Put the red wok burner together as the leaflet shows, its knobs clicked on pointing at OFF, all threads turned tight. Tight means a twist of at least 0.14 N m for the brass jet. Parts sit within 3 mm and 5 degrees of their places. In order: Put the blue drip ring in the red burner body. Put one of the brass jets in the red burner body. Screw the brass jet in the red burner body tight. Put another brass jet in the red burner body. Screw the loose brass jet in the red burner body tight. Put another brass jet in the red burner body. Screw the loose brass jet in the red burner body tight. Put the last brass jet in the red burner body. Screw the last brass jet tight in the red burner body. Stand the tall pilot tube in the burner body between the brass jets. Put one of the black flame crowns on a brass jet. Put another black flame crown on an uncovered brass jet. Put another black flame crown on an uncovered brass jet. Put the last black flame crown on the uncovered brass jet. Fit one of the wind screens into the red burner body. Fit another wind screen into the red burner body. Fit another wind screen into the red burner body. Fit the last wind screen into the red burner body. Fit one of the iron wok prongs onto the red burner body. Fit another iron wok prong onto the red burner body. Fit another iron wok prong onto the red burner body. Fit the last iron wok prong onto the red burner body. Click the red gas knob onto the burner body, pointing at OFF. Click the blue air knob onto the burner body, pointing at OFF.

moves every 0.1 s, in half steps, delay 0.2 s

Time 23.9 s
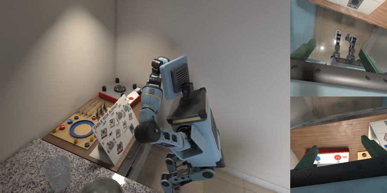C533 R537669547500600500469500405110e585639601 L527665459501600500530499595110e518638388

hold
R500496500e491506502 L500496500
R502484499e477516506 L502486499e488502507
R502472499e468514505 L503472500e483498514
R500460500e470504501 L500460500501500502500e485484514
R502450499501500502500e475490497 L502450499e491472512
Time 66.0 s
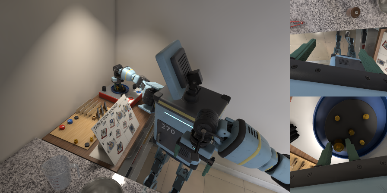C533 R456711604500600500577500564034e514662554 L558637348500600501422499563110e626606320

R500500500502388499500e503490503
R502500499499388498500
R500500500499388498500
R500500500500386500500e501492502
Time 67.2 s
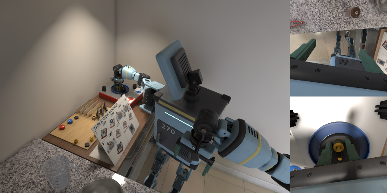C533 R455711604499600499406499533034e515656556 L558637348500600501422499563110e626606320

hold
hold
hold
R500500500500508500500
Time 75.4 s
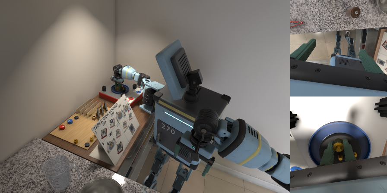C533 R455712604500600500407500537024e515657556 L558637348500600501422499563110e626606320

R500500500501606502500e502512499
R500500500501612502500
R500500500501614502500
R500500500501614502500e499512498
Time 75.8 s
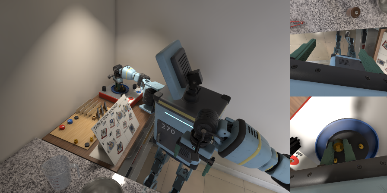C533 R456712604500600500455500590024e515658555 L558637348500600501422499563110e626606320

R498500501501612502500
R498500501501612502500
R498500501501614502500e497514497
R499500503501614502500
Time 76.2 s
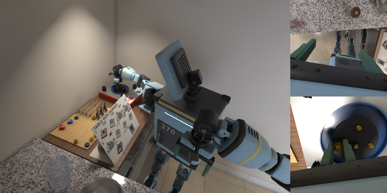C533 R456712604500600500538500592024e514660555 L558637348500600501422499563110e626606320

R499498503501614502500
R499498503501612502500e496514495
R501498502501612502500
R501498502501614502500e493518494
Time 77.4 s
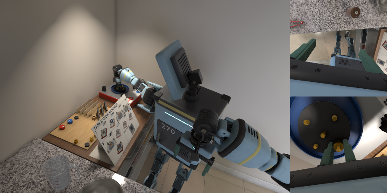C533 R455712604501600499517499401024e509670551 L558637348500600501422499563110e626606320

R503498501500574500500
R503498501500528500500
hold
R503498501500500500500
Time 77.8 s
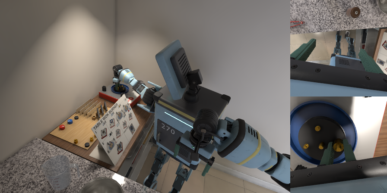C533 R455712604500600499463499407024e508672550 L558637348500600501422499563110e626606320

R503498501500500500510
hold
hold
hold
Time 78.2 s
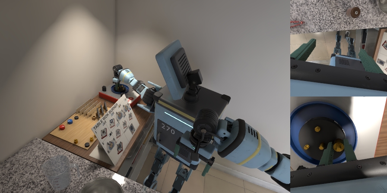C533 R456712604500600499463500407034e508672550 L558637348500600501422499563110e626606320

R497500499500496500500
R499500498500460500500
R500500500500416500500e507490506
R501500502502394499500
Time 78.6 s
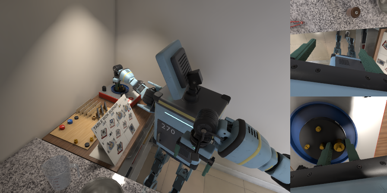C533 R455712604500600499475499403034e508671551 L558637348500600501422499563110e626606320

R500500500502388499500
R500500500500386500500e509486507
R500500500500386500500
R500500500502388499500
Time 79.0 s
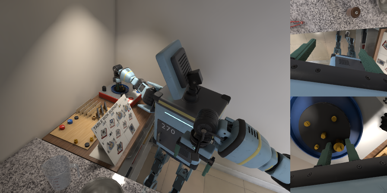C533 R456712604500600500555500416034e511668552 L558637348500600501422499563110e626606320

R500500500502388499500e509490505
R500500500499386498500
R500500500499388498500
R500500500500388500500
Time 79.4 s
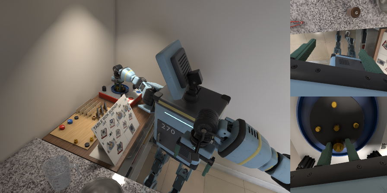C533 R456712604501600500599500486034e512665553 L558637348500600501422499563110e626606320

R500500500500388500500e507494501
R500500500500388500500
R497500499500388500500
R500500500502386499500
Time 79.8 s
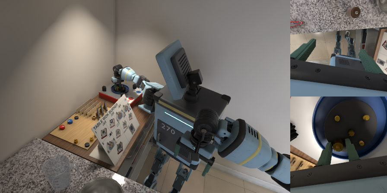C533 R456712604500600500576500566034e514662554 L558637348500600501422499563110e626606320

R500500500500386500500e504494500
R500500500500388500500
R500502500500388500500
R500500500500386500500
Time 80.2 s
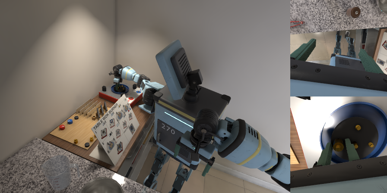C533 R455712604499600500500500600034e515660555 L558637348500600501422499563110e626606320

R500500500500386500500e501494502
R500500500502388499500
R500500500502390499500
R500500500500424500500
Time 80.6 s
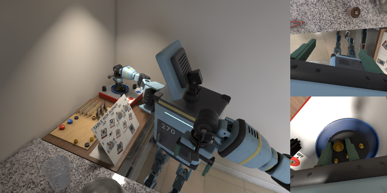C533 R455712604499600500424499566034e515657556 L558637348500600501422499563110e626605320

R500500500500470500500
hold
hold
R500500500500502500482
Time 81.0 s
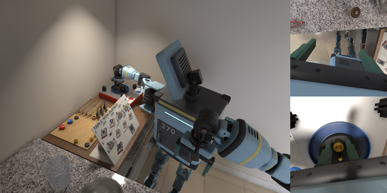C533 R455712604499600500407499536034e515656556 L558637348500600501422499563110e626606320

hold
hold
R500500500
R500500500500502500500
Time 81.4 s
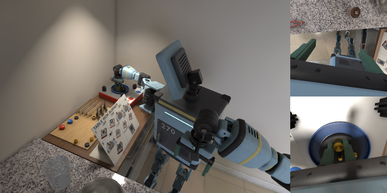C533 R455712604499600500407499537024e515656556 L558637348500600501422499563110e626605320

R500500500500538500500e497510497
R500500500498584501500
R500500500498608501500
R500500500498614501500e499510498
R500500500500616500500
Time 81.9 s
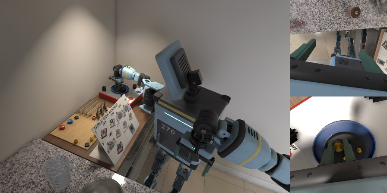C533 R455712604499600500438500578024e515658555 L558637348500600501422499563110e626606320

R500500500500616500500
R500500500500614500500e497514497
R500500500500614500500
R500500500499614503500
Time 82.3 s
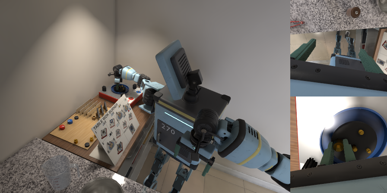C533 R456712604500600501520499598024e515660555 L558637348500600501422499563110e626606320

R500500500499614503500e496516495
R501500502500616500500
R501500502498616501500
R501500502499614503500e494514496
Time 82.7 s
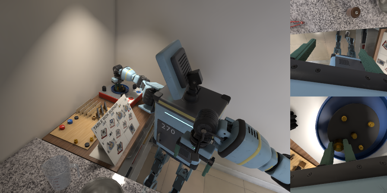C533 R455712604501600501588499548024e514663554 L558637348500600501422499563110e626606320

R501500502501614502500
R501498502501614502500
R501498502501614502500e491516495
R501498502501616502500
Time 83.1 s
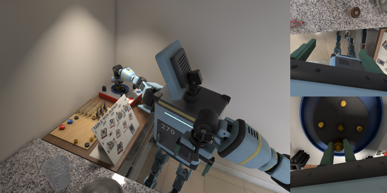C533 R455712604501600500593499464024e512665553 L558637348500600501422499563110e626606320

R501498502501614502500
R501498502501578502500
R500498500501532502500
hold
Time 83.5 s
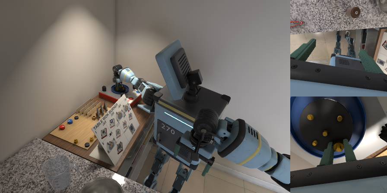C533 R456712604501600500544500410025e511668552 L558637348500600501422499563110e626606320

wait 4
R497498499
hold
hold
R497498499500544500500e491510495
R497498499498580501500
R498498501501558502500
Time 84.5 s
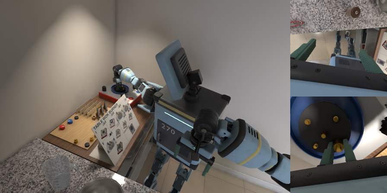C533 R456712604501600500538500407025e510669552 L558637348500600501422499563110e626606320

R500498500500522500500
hold
hold
hold
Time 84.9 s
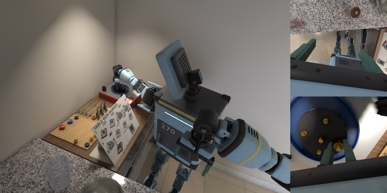C533 R455712604501600500505500400024e509670551 L558637348500600501422499563110e626606320

hold
hold
R503498501
hold
hold
R503498501500502500514
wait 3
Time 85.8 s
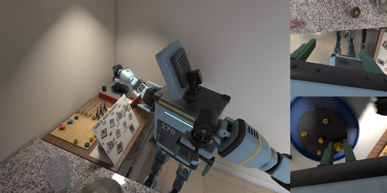C533 R455712604501600500505500400032e509670551 L558637348500600501422499563110e626606320

R499488498
R499464498
R500448500
R500450500
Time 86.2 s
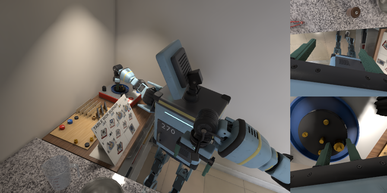C533 R456710604501600499504499400038e510668552 L558637348500600501422499563110e626606320

R493456479500492500500
R481464445500478500500e517498504
R470476415500468500500e531494506
R464492391500460500500e537482510
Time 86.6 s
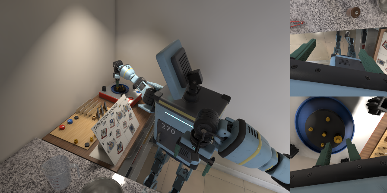C533 R454699600500600500509500400038e511665553 L558637348500600501422499563110e626606320

R462504377500454500500e534466514
R462510375497454499500e521450513
R462510375497456499500e502446510
R461510373497454499500e484466503
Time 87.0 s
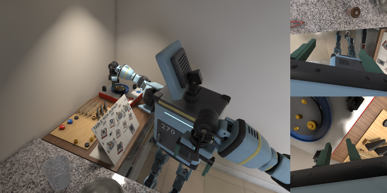C533 R446697577500600501539501408038e518658556 L558637348500600501422499563110e626606320

R459508374497454499500e466492497
R457508375498454501500e454502494
R460506376498454501500e448502490
R460506376498454501500e439502485
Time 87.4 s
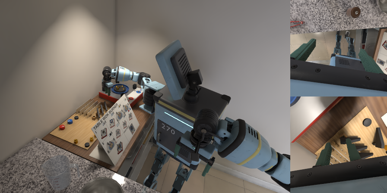C533 R438699550501600501568500426038e511654555 L558637348500600501422499563110e626605320

R460506378498456501500e430498480
R460506376500454500500e424492476
R460506378500454500500e417490468
R461506380500456500500e416488462
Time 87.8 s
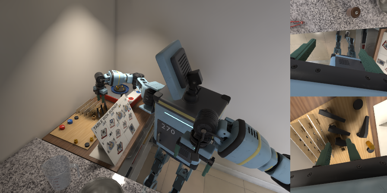C533 R429700523500600501589500454038e496653551 L558637348500600501422499563110e626606320

R460506378498456501500e416482456
R460506378497454499500e411482445
R460506378500456500500e415482439
R460506378500456500500
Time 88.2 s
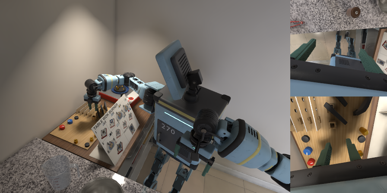C533 R420702496500600501599500487038e477650541 L558637348500600501422499563110e626605320

R460506378500454500500
R460506378498454501500
R464520385498456501500
R467540397500458500500
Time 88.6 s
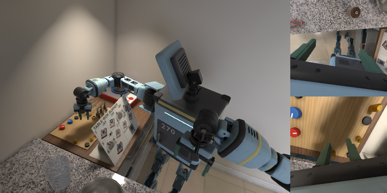C533 R411703469501600501598499522038e459645523 L558637348500600501422499563110e626606320

R475558422500464500500
R485570456499472503500
R494558485499484503500
R499528498498494501500
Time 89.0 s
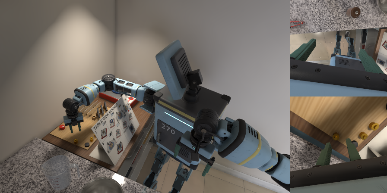C533 R404713449501600501587499549038e449644507 L558637348500600501422499563110e626606320

hold
hold
hold
R499500503
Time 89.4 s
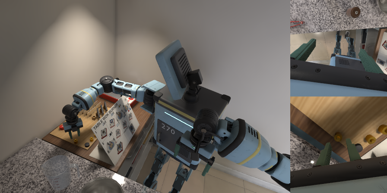C533 R404718448500600500584500554038e449645506 L558637348500600501422499563110e626606320

R499502503
R500520500e497496493
R499540498
R497546499
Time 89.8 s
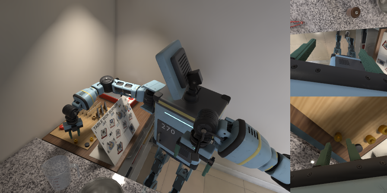C533 R404719448500600500584500554038e449645506 L558637348500600501422499563110e626606320

R500546500
R500540500
R500530500
R500516500
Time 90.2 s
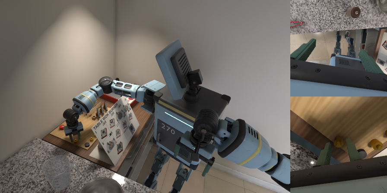C533 R404729447500600500584500554038e448646503 L558637348500600501422499563110e626606320

hold
hold
hold
R501500502500500500479
hold
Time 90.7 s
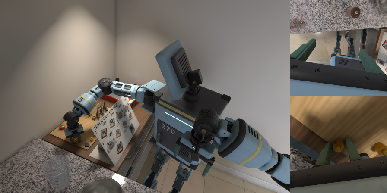C533 R404732448500600500584500554038e447647502 L558637348500600501422499563110e626606320

hold
hold
R502484510500492500500
R503452532500476500492
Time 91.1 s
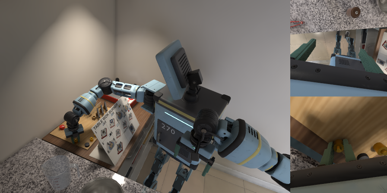C533 R404732448500600500584500554024e448647503 L558637348500600501422499563110e626606320

R505440563500454500500
R511452596500432500500
R513468616500418500500
R514474623500414500500
